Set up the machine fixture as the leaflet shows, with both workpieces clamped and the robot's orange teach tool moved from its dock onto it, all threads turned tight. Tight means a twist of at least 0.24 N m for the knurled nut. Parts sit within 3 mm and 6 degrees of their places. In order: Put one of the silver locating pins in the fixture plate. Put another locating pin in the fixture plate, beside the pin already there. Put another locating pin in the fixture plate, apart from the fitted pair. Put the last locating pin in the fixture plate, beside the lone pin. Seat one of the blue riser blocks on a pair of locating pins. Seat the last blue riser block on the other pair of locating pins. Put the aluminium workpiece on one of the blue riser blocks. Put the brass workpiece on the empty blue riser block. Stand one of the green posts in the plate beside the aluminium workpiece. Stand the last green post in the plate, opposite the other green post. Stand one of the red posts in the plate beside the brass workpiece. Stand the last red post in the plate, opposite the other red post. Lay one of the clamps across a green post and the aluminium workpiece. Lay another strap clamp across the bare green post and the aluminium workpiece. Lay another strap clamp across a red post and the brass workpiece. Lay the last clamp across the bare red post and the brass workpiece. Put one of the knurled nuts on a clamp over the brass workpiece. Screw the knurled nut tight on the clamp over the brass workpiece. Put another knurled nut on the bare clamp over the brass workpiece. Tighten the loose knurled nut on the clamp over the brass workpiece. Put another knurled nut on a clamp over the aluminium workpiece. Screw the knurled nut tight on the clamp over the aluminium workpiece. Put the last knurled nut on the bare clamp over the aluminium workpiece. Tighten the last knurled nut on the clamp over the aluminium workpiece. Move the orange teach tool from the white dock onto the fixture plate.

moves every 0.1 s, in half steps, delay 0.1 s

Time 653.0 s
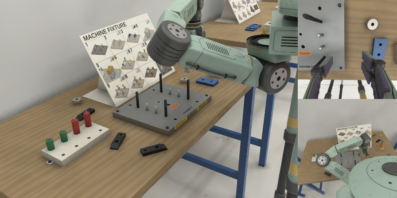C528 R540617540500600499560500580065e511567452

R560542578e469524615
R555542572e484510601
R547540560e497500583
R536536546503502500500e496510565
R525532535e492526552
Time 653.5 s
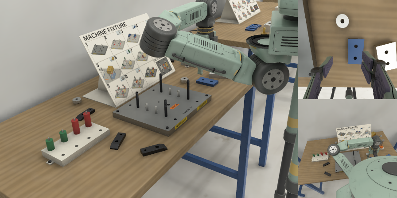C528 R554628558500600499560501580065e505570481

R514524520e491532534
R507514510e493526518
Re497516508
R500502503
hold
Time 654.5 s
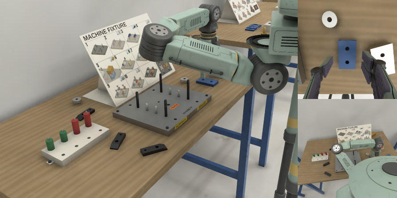C528 R557634562500600500560500580065e503577489

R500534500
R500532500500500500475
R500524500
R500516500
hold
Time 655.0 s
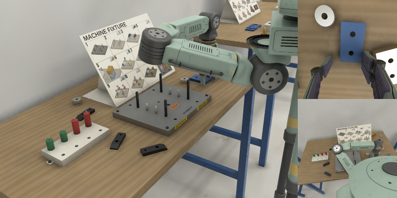C528 R557642562500600500560500580065e502580490

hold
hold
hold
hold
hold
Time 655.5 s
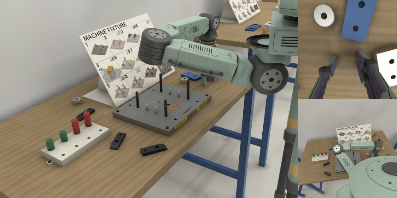C528 R557642562500600500560500580041e502580490

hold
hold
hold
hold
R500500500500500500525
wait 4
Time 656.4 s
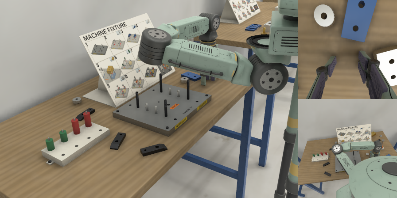C528 R557642562500600500560500580059e502580490

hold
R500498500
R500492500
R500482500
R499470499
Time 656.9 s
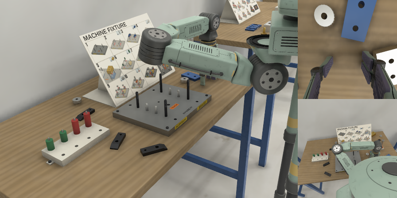C528 R557642562500600500561500580065e502580490

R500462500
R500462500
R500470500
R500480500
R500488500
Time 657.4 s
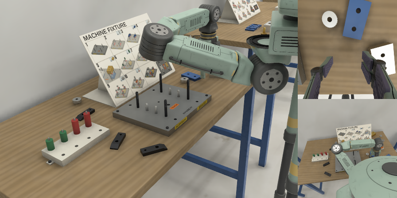C528 R557633562500600500560500580065e503576489

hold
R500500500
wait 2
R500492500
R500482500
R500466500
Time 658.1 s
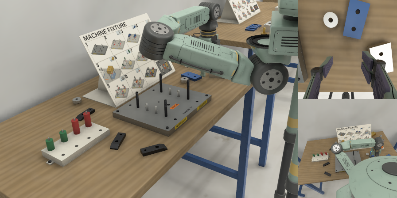C528 R557631561500600500561500580065e503575489

R500450500e506484500
R500436500499500501500e508478503
R501432501
R501436501
R500448500
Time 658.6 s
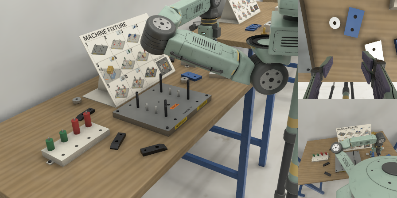C528 R557618562500600500561500580065e505570489

R500466500
R500480500
R500490500
hold
hold
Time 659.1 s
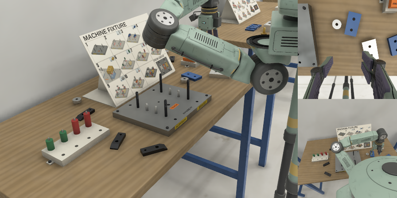C528 R557609562500600500561500580065e507566489

hold
R494506506500502500497
R490512513
R481522524500506500500
R470532535500510500500
R459546547500514500500
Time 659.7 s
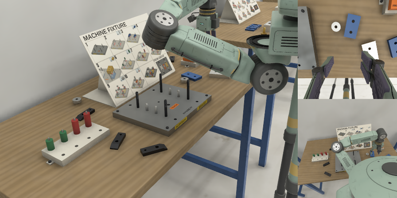C528 R555612564500600500562501578062e507567490

R452554557500518500500
R451556558501518499500e488548534
R454554553503516500500
R462550542501512501500
R474542531501508501500
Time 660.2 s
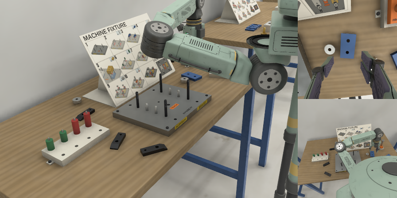C528 R543625577501600499573500569062e504578498

R484530521501506501500
R490520513
R496508504
hold
hold
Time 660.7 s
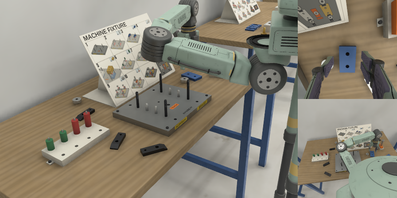C528 R539632582500600499576500565062e503581500

R500506500
R500514500
R500526500500502500500
R500534500
R500536500
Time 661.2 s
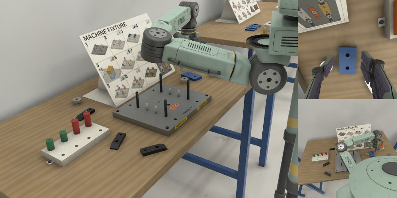C528 R539635582500600500576500565062e503583500

R500532500500500500478
R500524500
R500516500
hold
R500502500
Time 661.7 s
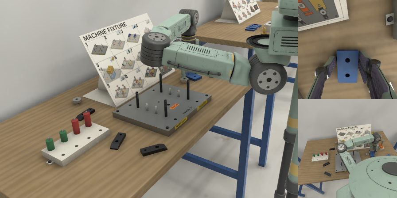C528 R539642582500600500576500565048e502586500

hold
R500502500500500500492
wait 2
R501494499
R499482496
R493462490
R488444479501498499500
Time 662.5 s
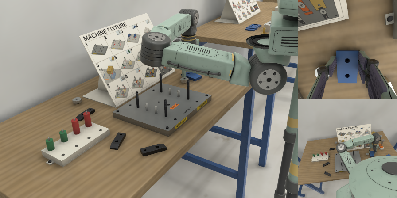C528 R539641582500600500576501565048e502585500

R477436456501496499500
R465438434500494500500e495482428
R455446418499494501500
R454452414499494499500
R451450408499494499500
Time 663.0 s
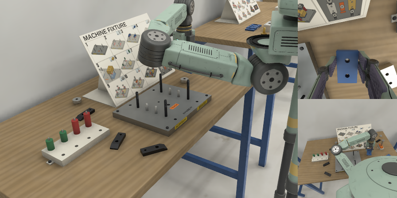C528 R532627569500600501574500567048e502580485

R453450410499494499500e516474401
R451452411497492500500e526462400
R451456408497492500500e529474403
R448464405497492500500
R446476403499494499500e538494400
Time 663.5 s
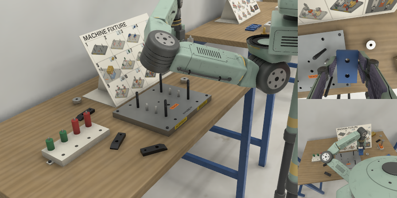C528 R519615546500600500570500572048e506575459

R447488404500494500500e546488401
R447496401499492501500e546500406
R447502401497492500500e550500413
R447508401499492499500e557496418
R448512403500492500500e554506426
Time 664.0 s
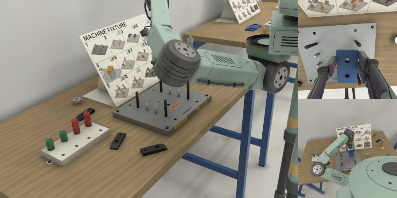C528 R504613518500600500564500577048e520574430

R451516408499492501500e552504436
R458530424e549498447
R469540444499496499500e535502464
R482550467e516518476
R492550486500498500500
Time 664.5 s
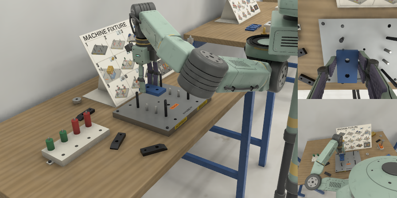C528 R494619500500600500561500580048e530576418

R499536496
R500522500
R500508500
hold
hold
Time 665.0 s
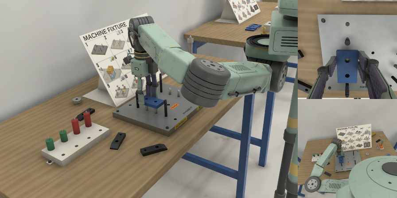C528 R493628498500600500560500580048e530580416

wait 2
R500500500
R500502500
R500506500
R500508500
R500510500
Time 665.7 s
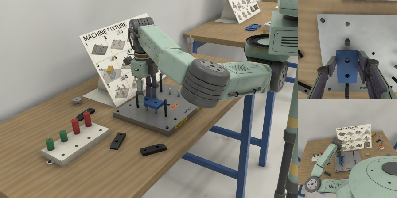C528 R493629498500600500560500580048e530580416

R500510500
R500510500
R500508500
R500508500
R501510499
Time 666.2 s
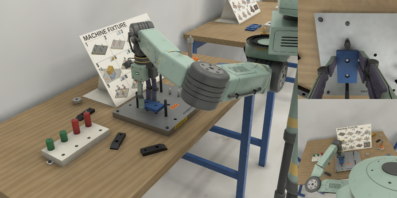C528 R493632498500600500560500580048e530582416

R501510499
R500508500
R500508500
R500510500
R500510500
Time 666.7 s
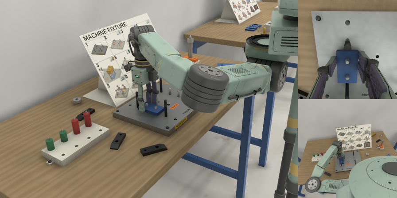C528 R493635498500600500560500580048e530584415

R500508500
R500506500
hold
hold
R500498500
hold
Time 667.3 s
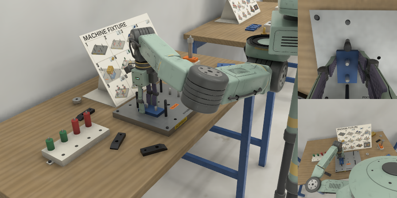C528 R493636498500600500560500580048e530584416

hold
hold
R500500500500500500515
hold
hold
hold
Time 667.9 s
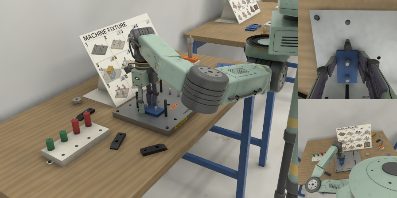C528 R493636498500600500560500580052e530584415

hold
hold
R500498500
R500492500
R501480501
R504460504
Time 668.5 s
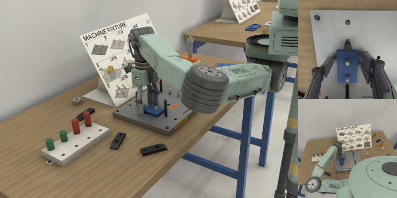C528 R493636498500600500560500580063e530584415

R511450512500498500507
R525454526
R540466545500496500500
R557484565500494500500
R566498578499492499500
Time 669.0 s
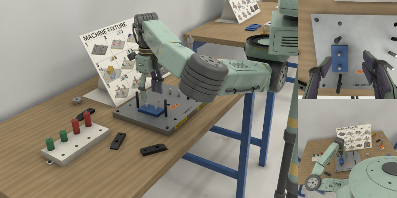C528 R498625503500600500559500581070e529577419

R572504584499490499500
R574504584501490499500
R576504585501490499500e450496570
R576504585501490499500e443508582
R573506585501492499500e440520591
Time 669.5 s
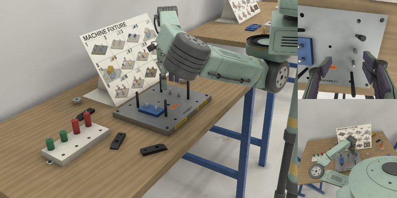C528 R516625524500600499552501586070e519570434

R576504585500492500500e448508599
R574504584500492500500e458500604
R574504587501490499500e463504615
R573504585501490499500e472502613
R574504584501492499500e477512621
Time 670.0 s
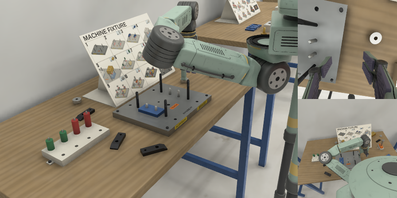C528 R536627546500600499544501590070e507571461

R576504585503492500500e487510623
R576504585503490500500e502496620
R573504585501490499500e512494616
R573502585501492499500e516512621
R576504588501492499500e524514621
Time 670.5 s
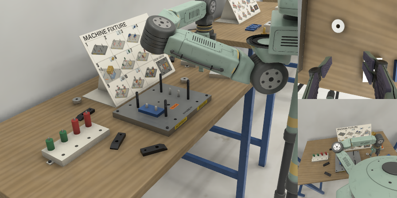C528 R555628568500600499537501593070e505571493

R574504587501490501500e536500613
R573504582501490501500
R572504581503492500500
R568506579501492499500
R558506569501494499500
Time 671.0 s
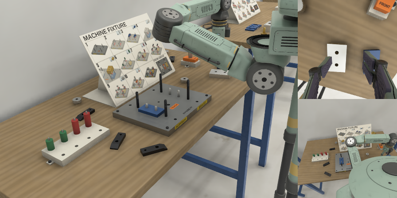C528 R575629590500600499529501596070e515571523

R545510553503494500500
R533514540
R519514526503498500500
R510510513
hold
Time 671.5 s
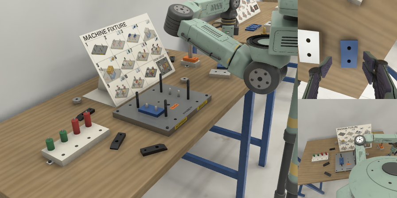C528 R586632603500600499525501597070e525572537

R501502501
hold
hold
R499506501
R499512501
R499524499
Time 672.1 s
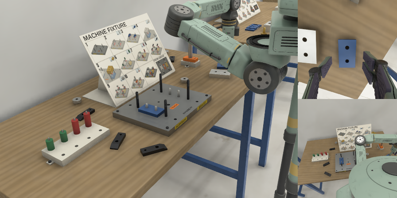C528 R587633604500600500525500597070e525573537

R499532499
R497534500
R500532500500500500470
R500524500
R500514500
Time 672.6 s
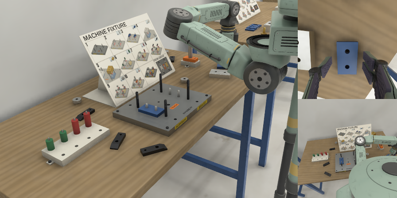C528 R586640604500600500525500597069e524575538

R500506500
hold
hold
hold
R500500500500500500492
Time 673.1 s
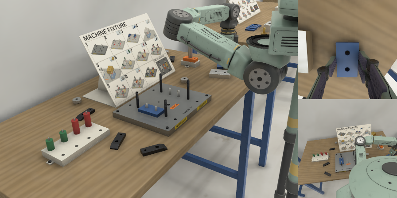C528 R586642604500600500525500597048e524576538

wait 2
R499492499
R496482496
R489464488e490490484
R479452475500504500500
R463452455499508499500
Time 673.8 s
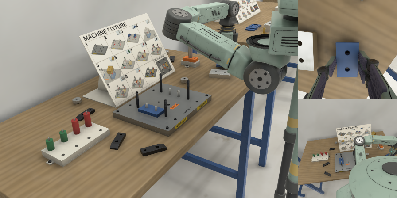C528 R585638602500600500525500597048e524575536

R446458435499510499500
R434466425500510500500
R431470419500510500500
R431472419499512501500e455502404
R430472418497512500500
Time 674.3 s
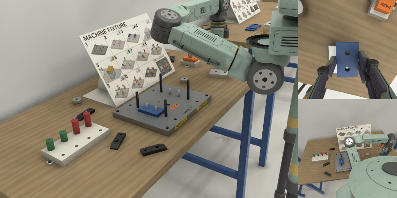C528 R570628584500600501533499594048e513571517

R430474418497512500500
R428472416497512500500
R431472416499512501500
R431472419499512501500e483520398
R430472418497512500500
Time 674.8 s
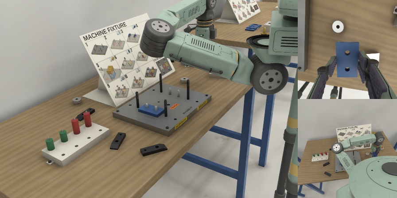C528 R552622563500600501544500590048e504573490

R428472416499512499500e501508388
R430474418500512500500e514494384
R431472419499512501500e519498393
R430474418499512501500e532490392
R431478419497510500500e535494398
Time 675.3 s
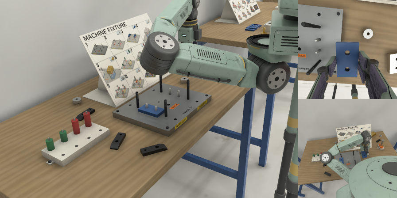C528 R534615542500600501553499585048e505576461

R435488424497510500500e540490406
R446504438500510500500e533504424
R460530455e521518444
R477552473500504500500e516514459
R490558487e516496476
